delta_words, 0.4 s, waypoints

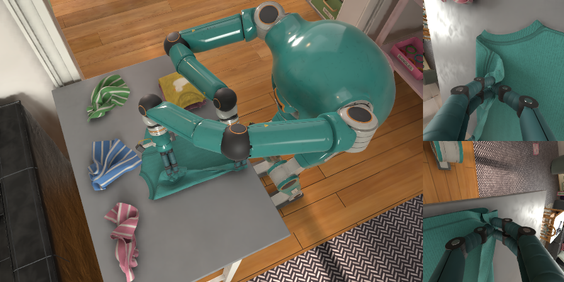R 108 1011 491, 22 82 -52, 33 -57 -75, 0, tips 0 -8 145, 12 4 146, -12 4 146. L -116 1002 462, 21 84 -49, -35 54 77, 0, tips 0 6 146, 12 -6 147, -12 -6 147. Base. Camera 1740, 2 87 50, 100 -2 0

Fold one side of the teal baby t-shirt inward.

R tipaway 0 open 1t500523487i500481490m500484491 L down 2 away 2 tipaway 0 open 1t500473483i500521489m500520489 B499500500
